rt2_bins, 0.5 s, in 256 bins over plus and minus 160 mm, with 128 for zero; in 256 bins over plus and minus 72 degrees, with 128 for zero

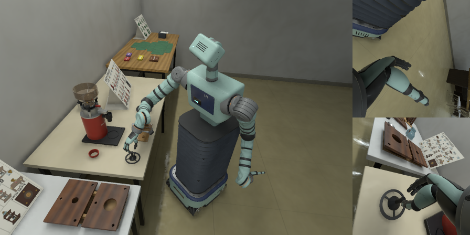R 536 -112 803, 0 0 -100, 100 5 0, 25, tips 12 21 105, 17 58 106, 3 58 105. L -130 396 583, -89 44 7, 31 49 82, 81, tips 13 10 103, 18 -89 104, 3 -90 105. Base. Camera 838 597 1633, -52 -59 -62, -77 63 5

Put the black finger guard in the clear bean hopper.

0 128 127 127 128 128 128 176 128 128 128 128 128 128 128 128 128 128 128 128 128 128 128 0 128 128 128 128 128 128 128 128 128 128 128 128
